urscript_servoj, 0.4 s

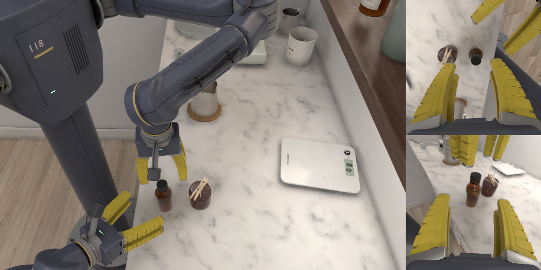R joints 14 61 -40 127 -76 38 -76, 404 -144 68, 18 94 -28, 98 -17 4, 92. L joints 96 8 -95 114 -118 101 -160, 418 -70 139, 0 1 -100, -81 -58 -1, 71. Camera 724 -433 808, -32 58 -75, 87 48 0
servoj([0.2474, 1.0635, -0.6897, 2.2109, -1.3342, 0.6622, -1.3226]) # right
rq_move(41) # right
servoj([1.6701, 0.1364, -1.6665, 1.9966, -2.0588, 1.7627, -2.7849]) # left
rq_move(92) # left

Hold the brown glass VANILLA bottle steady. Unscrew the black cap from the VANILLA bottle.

servoj([0.2203, 1.0403, -0.6749, 2.1944, -1.2926, 0.6533, -1.3361]) # right
rq_move(42) # right
servoj([1.6703, 0.1185, -1.6664, 1.9832, -2.0564, 1.7556, -2.7968]) # left
rq_move(93) # left
